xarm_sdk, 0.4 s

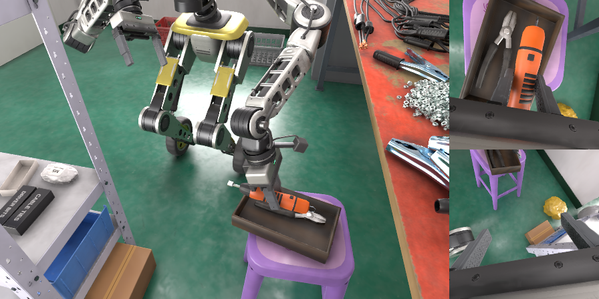R 348 33 741, 42 53 -74, 91 -22 36, 110. L 507 447 537, 1 36 -93, 100 4 3, 33. Camera 971 507 1077, -70 -29 -65, -37 93 -1
right.set_servo_cartesian([348.2, 32.7, 741.3, 154.2, -34.8, 91.7])
right.set_gripper_position(847)
left.set_servo_cartesian([507.2, 447.3, 537.3, 178.4, -21.3, 92.9])
left.set_gripper_position(258)

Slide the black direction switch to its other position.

right.set_servo_cartesian([348.2, 32.7, 741.7, 154.2, -34.7, 91.8])
right.set_gripper_position(850)
left.set_servo_cartesian([513.6, 479.6, 483.0, 179.5, -25.7, 86.8])
left.set_gripper_position(0)
